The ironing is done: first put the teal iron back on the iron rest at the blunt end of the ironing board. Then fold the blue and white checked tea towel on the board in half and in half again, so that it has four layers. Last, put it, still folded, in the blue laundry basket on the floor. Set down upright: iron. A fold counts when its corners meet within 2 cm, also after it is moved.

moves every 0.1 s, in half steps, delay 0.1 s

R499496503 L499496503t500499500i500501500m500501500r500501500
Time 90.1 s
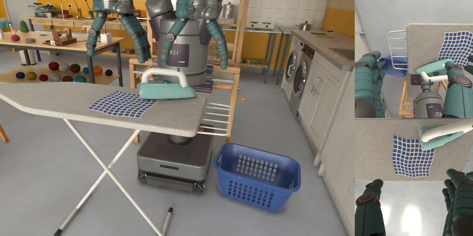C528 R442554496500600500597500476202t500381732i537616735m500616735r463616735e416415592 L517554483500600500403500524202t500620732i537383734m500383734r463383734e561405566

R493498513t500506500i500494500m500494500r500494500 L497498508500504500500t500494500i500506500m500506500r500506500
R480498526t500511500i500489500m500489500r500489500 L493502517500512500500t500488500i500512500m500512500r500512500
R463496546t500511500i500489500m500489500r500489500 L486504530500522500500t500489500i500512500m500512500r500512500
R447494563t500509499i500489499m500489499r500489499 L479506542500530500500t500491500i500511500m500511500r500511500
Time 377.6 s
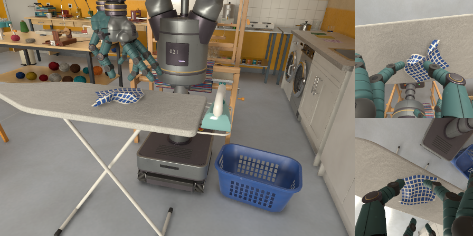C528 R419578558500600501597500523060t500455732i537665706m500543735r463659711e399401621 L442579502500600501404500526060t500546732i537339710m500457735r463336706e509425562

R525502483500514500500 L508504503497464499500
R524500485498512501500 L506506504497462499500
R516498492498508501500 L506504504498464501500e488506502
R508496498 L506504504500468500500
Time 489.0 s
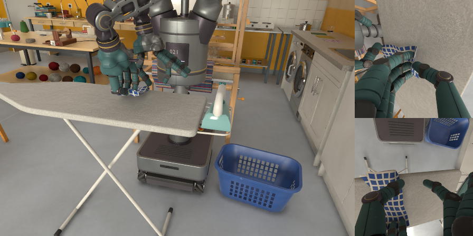C528 R476601550522597495595477477060t500455732i537664707m500543735r463664707e412420589 L444598507510590541478543412000t500510728i537487734m500482733r463487735e517480538

R488510506
R489510505
R493508504
R493508504
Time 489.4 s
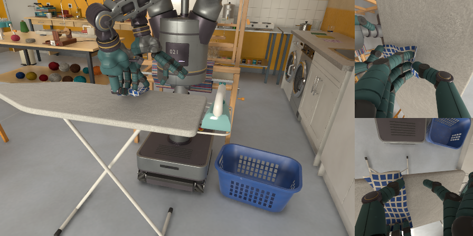C528 R473603551522597495595477477060t500454732i537664707m500543735r463664707e411421589 L444598507510590541478543412000t500510728i537487734m500482733r463487735e517480538

R493508504
R495506503
hold
hold
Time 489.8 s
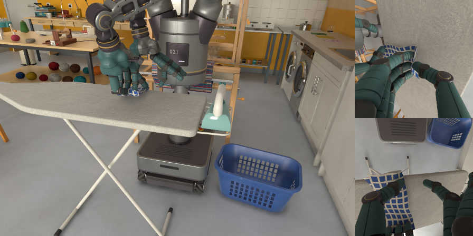C528 R471605551522597495595477477060t500455732i537664707m500543735r463664707e410422588 L444598507510590541478543412000t500510728i537487734m500482733r463487735e517480538

hold
hold
R501498502
R496498500
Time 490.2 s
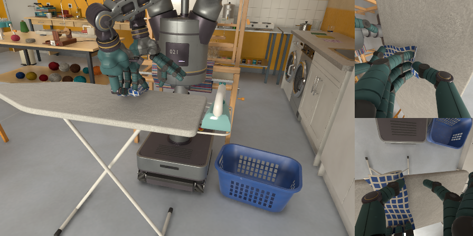C528 R471605551522597495595477477060t500455732i537664707m500543735r463664707e411422588 L444598507510590541478543412000t500510728i537487734m500482733r463487735e517480538

R493500499
R493500499
R496500500
R495498498
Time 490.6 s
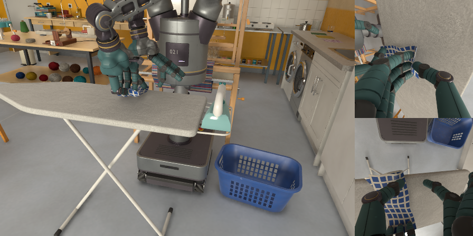C528 R469605551522597495595477477059t500455731i537664707m500543735r463664707e409423589 L444598507510590541478543412000t500510728i537487734m500482733r463487735e517480538

Rt500499501
hold
R502500504
hold
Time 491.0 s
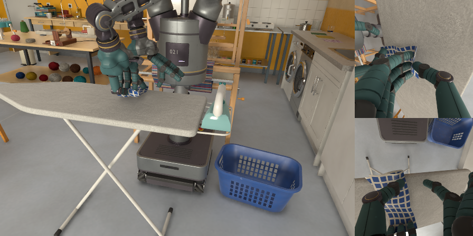C528 R469605550522597495595477477059t500456732i537664707m500543735r463664707e408423589 L444598507510590541478543412000t500510728i537487734m500482733r463487735e517480538

hold
hold
Rt500498501
R502494504
R502482504t500497501
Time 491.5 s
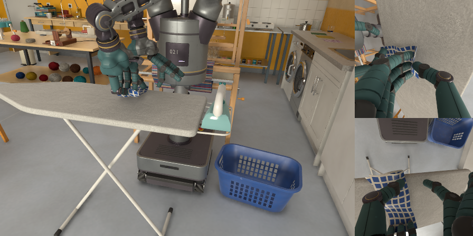C528 R469605550522597495595478477059t500455732i537664707m500543735r463664707e408423589 L444598507510590541478543412000t500510728i537487734m500482733r463487735e517480538

R502470504t500497500
R501460502t500500499
R501460502
R502464504
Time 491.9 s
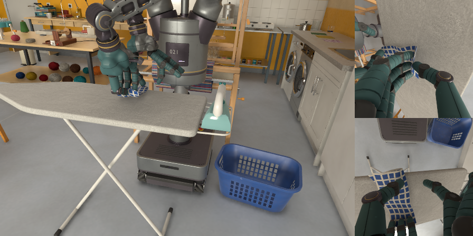C528 R468600551522597494595478477061t500454732i537664707m500543735r463664707e406420593 L444598507510590541478543412000t500510728i537487734m500482733r463487735e517480538

R504470503
R504482503
hold
hold
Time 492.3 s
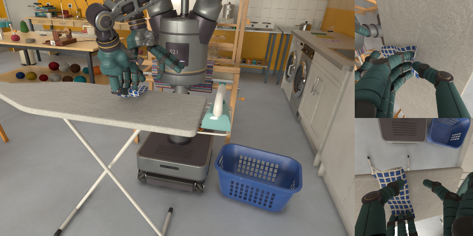C528 R468595551522597495595477477060t500454732i537664707m500543735r463664707e404417597 L444598507510590541478543412000t500510728i537487734m500482733r463487735e517481538

hold
R485488510499496503500
R464478521500492504500
R438468532501488506500
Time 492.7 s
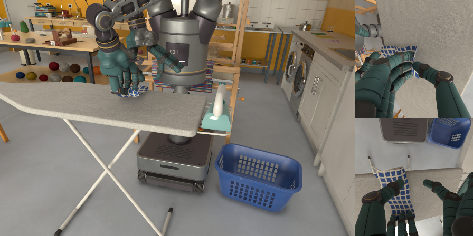C528 R466594551521598495595478479060t500455732i537664707m500543735r463664707e403417598 L444598507510590541478543412000t500510728i537487734m500482733r463487735e517480538

R422464540501486506500e443488563 L502496504
R409462547502480508500e445484571
R407462550501476511500e453480574 L502496504498500501500
R409468554501472511500 L505488513494500501500
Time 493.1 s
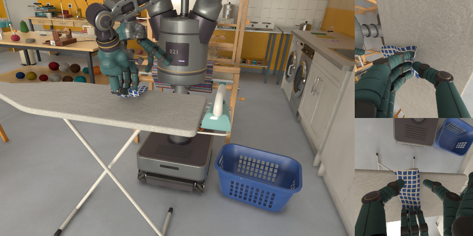C528 R450587559517599497598483491060t500454732i537664707m500543735r463664707e395412611 L444598507510590541478543412000t500510728i537487734m500482733r463487735e517480538

R412474557501468511500 L507478523488500504500
R418482558501464511500 L509470531484500504500e547436491
R426488556499464512500 L509470531485500506500e547436496
R431494554499464512500 L509472531485500506500e540440500
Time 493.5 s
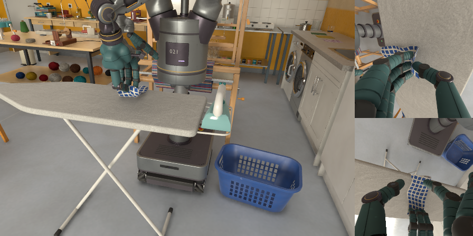C528 R431583572510599500598490517060t500454732i537664707m500543735r463664707e388406628 L444595512508594532477533408000t500510728i537487734m500482733r463487735e526467537

R430494552499464512500 L508474529485500506500
R431494554499462512500 L508474532487500505500
R430494556499462512500 L509474531487500505500
R434500563498462510500 L510476533487500505500
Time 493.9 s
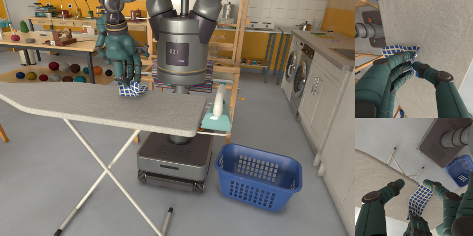C528 R416582582504600500590497543060t500454732i537664707m500543735r463664707e386402638 L445591518505598521476521405000t500510728i537487734m500482733r463487735e533453539

R437506566499464507500 L509478531486500503500
R443512568500466504500 L508480532486498503500
R451514566500470504500 L507482530486500503500
R462512553500476504500 L508484529486500503500
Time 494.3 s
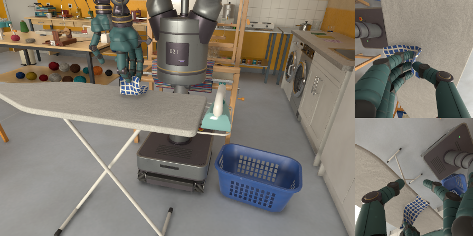C528 R404585595501600499577499564060t500454732i537664707m500543735r463664707e385401647 L446587523502600509477509403000t500510728i537487734m500482733r463487735e535441543

R477508539502484504500 L509486531487500505500
R489502519501492502500 L508488532487498505500
R497498508 L508492529486498503500
L507492530486498503500
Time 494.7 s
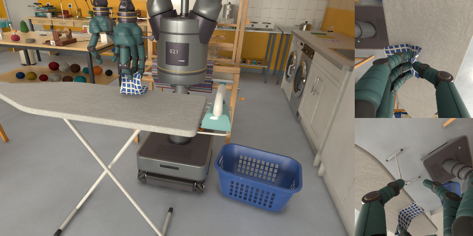C528 R401587600501600499571500570060t500454732i537664707m500543735r463664707e384401650 L447586528499600500477500403000t500510728i537487734m500482733r463487735e536433546

R503496501 L507492530484500504500
L508492529484500504500
L507494530486500503500
L506498529485498501500
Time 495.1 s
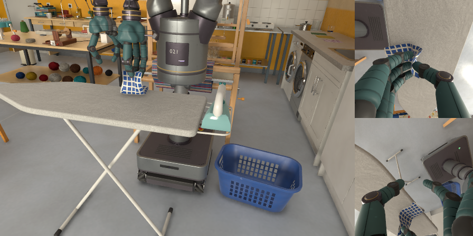C528 R401586600500600500571500570060t500454732i537664707m500543735r463664707e384401650 L448585534496599487478487403000t500510728i537487734m500482733r463487735e532422554

L506502529485498501500
L507504526483498502500
L507504526484498504500
L507506526484498504500
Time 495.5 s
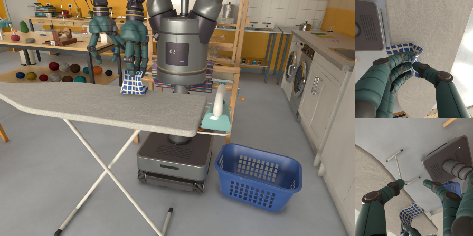C528 R401587600500600500571500570060t500454732i537664707m500543735r463664707e384401649 L448586538495597477480477405000t500510728i537487734m500482733r463487735e526417560

L505504527485498501500
L507506526485498501500
L506508524483498502500
L507510526483498502500
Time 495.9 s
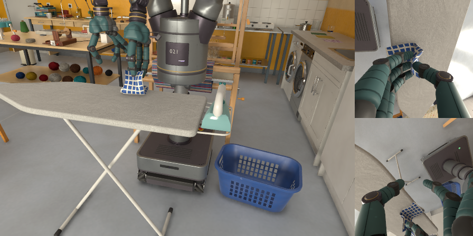C528 R401587600500600500572500570060t500454732i537664707m500543735r463664707e384401649 L449589543493593465482464408000t500510728i537487734m500482733r463487735e516413567

L506510524485498501500
L505508522486500503500
L506510520488500502500e461516511
L504512521488500502500
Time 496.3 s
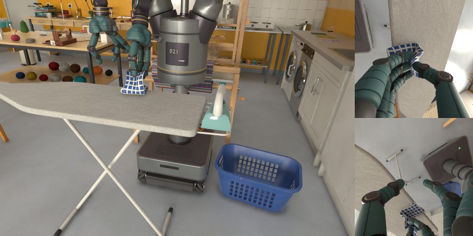C528 R401586600500600500572500570060t500454732i537664707m500543735r463664707e384401649 L450591547491589456484455412000t500510728i537487734m500482733r463487735e508415569

L503512519488498502500
L503512519488498502500
L505512518488500502500
L505512518485500501500
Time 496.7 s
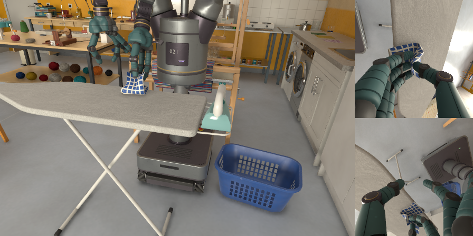C528 R401586600500600500572500570060t500454732i537664707m500543735r463664707e384401650 L450594550490585448485447416000t500510728i537487734m500482733r463487735e501420571

L504512521486500503500
L504512521488498502500
L504510516489498501500
hold
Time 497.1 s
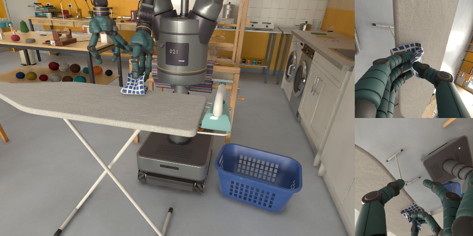C528 R401586600500600500572500570060t500454732i537664707m500543735r463664707e384401650 L450596553490580441487441421000t500510728i537487734m500482733r463487735e494424572

L503500505
L503496501500500500500
hold
hold
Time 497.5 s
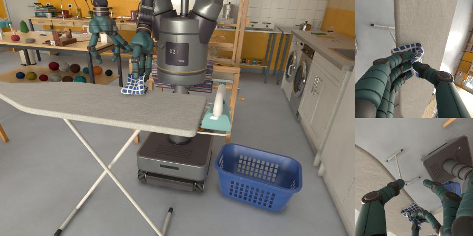C528 R401586600500600500572500570060t500454732i537664707m500543735r463664707e384401650 L450597554490579440487439422000t500510728i537487734m500482733r463487735e491426573

L502504512496500502500
L503512523492500502500
L503518532489500501500
L501518529488502502500
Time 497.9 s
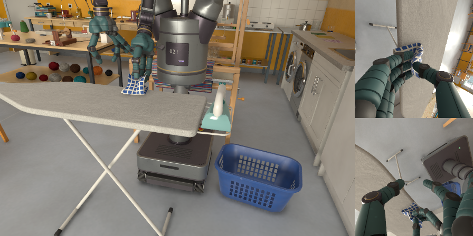C528 R401586600500600500572500570060t500454732i537664707m500543735r463664707e384401650 L450599556489577438487437424000t500510728i537487734m500482733r463487735e488429574

L504516521
L506516515494500501500
L503514510494500501500
L503514510
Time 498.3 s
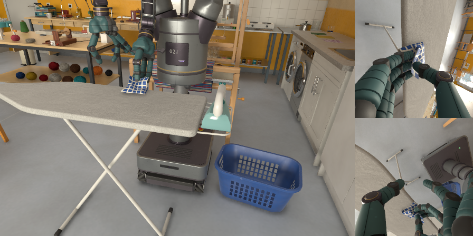C528 R401586600500600500572500570060t500454732i537664707m500543735r463664707e384401650 L450602560488573433488432428000t500510728i537487734m500482733r463487735e480436577

L503508505
hold
hold
hold
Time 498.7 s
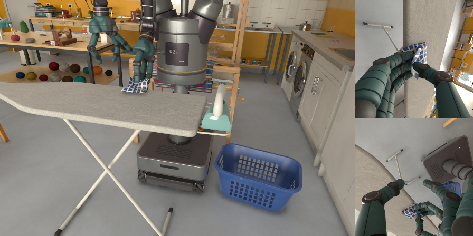C528 R401586600500600500572500570060t500454732i537664707m500543735r463664707e384401650 L450604560488572432488431429000t500510728i537487734m500482733r463487735e477439578

hold
L501494502498500501500t500512504i500495500m500500502r500495500
L503492501t500520504i500489500m500494502r500489500
L503492501t500528504i500485500m500486502r500484500
L504492498t500522501i500483500m500482500r500483500
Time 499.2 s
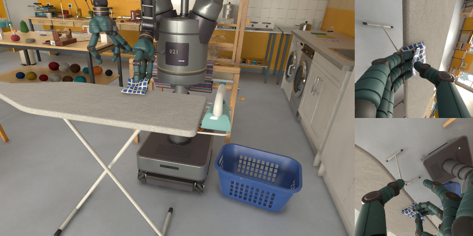C528 R401587600500600500572500570060t500454732i537664707m500543735r463664707e384401650 L450604560488572432488431429008t500518731i537482734m500481734r463483735e476439578

L504492498t500517500i500482500m500483500r500482500
L502492499t500511499i500485500m500487499r500485500
L503492501m500492500r500491500
L502492504
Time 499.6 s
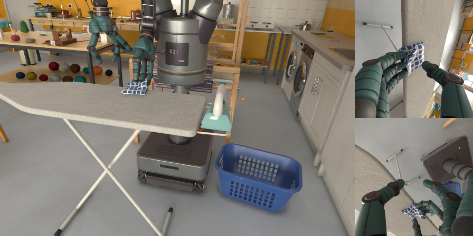C528 R401586600500600500572500570060t500454732i537664707m500543735r463664707e384401650 L450603560488572432488431429053t500542732i537462734m500461735r463461735e477438578

L503492505498502501500
L503492505
L505494506498502501500
L505494509498502501500
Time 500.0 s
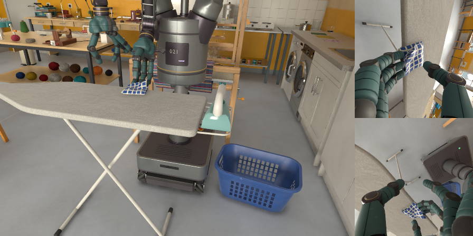C528 R401587600500600500572500570060t500454732i537664707m500543735r463664707e384401649 L450602561487572431487430430059t500545732i537457734m500457735r463458735e477437578

L504494512498504501500
L504494512
L505494511499504498500
L505496511
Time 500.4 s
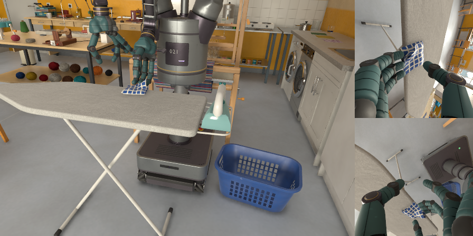C528 R401586600500600500572500570060t500454732i537664707m500543735r463664707e384401649 L450601562485571431486430430059t500545732i537457734m500457735r463458735e476438579

L505496509498502501500
L505496509498502501500
L505496509498502501500
L503496510498502501500
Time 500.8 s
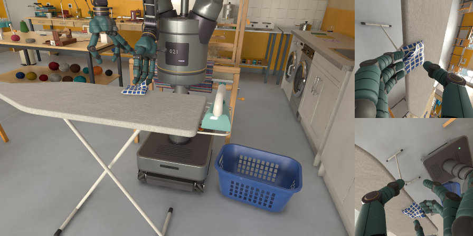C528 R401587600500600500572500570060t500454732i537664707m500543735r463664707e384401649 L451601564484570431484429431059t500545732i537457734m500457735r463458735e475438580

L503498510498502501500
L505500509
hold
L503498505
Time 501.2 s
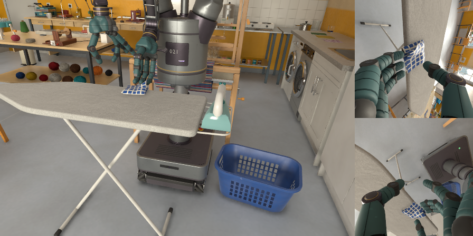C528 R401586600500600500572500570060t500454732i537664707m500543735r463664707e384401649 L451601566483570430484428432059t500545732i537457734m500457735r463458735e474439581

L502496504500502500500
hold
hold
L503498501
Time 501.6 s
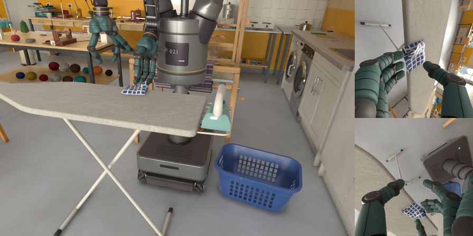C528 R401586600500600500572500570060t500454732i537664707m500543735r463664707e384401649 L451601566482570430483428432059t500545732i537457734m500457735r463458735e474439581

hold
Lt500520500i500485502r500485502
hold
Lt500519500i500485502r500485502
Li500486500r500487500
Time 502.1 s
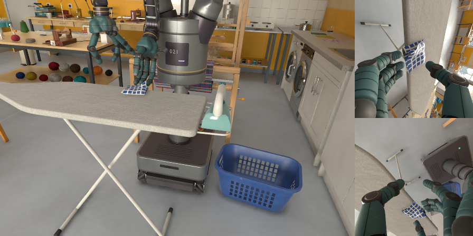C528 R401586600500600500572500570060t500454732i537664707m500543735r463664707e384401649 L451601566483570431483428432072t500558732i537446736m500457735r463447736e474439581

Li500488499r500488499
Lt500502500i500489499r500489499
Li500489499r500489499
Li500491499r500490498
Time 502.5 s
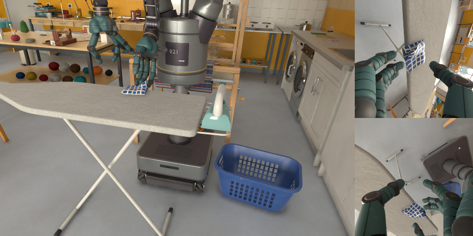C528 R401586600500600500572500570060t500454732i537664707m500543735r463664707e384401649 L451601566483570431483428432081t500567732i537430736m500457735r463431736e474439581

hold
hold
Lr500499500
hold
